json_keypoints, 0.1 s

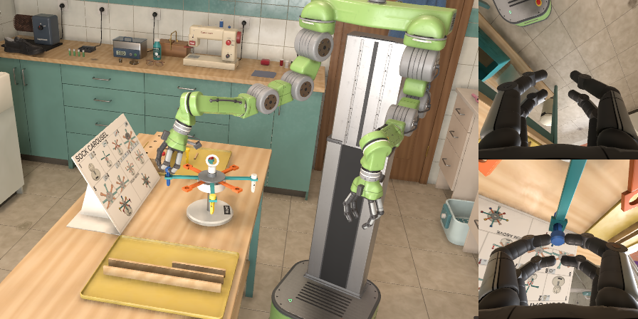R 667 -462 1039, 32 -24 -92, 64 77 2, 17, tips 18 -17 130, 18 16 130, -18 11 128, -18 -11 128. L 505 196 1002, 0 0 -100, 27 96 0, 35, tips 18 26 147, 18 -25 147, -18 -26 147, -18 26 147. Base. Camera 1868 487 1809, -79 -43 -43, -50 86 7
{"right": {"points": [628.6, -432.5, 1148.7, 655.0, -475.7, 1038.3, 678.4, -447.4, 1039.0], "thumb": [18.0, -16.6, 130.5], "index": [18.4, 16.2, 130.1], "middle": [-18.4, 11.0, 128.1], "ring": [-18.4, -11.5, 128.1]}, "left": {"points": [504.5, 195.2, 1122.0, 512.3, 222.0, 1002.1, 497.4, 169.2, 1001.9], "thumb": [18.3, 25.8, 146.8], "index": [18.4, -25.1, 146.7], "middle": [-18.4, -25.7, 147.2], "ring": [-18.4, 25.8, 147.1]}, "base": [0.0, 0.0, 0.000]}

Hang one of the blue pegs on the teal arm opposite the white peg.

{"right": {"points": [628.2, -432.0, 1131.5, 659.2, -469.6, 1021.2, 673.3, -452.5, 1021.6], "thumb": [18.1, -11.8, 128.3], "index": [18.4, 9.3, 127.3], "middle": [-18.4, 11.3, 128.4], "ring": [-18.4, -10.5, 128.2]}, "left": {"points": [504.4, 195.3, 1122.0, 512.2, 222.1, 1002.1, 497.4, 169.3, 1001.9], "index": [18.4, -25.2, 146.6], "middle": [-18.4, -25.8, 147.1]}, "base": [-0.2, 0.0, 0.000]}
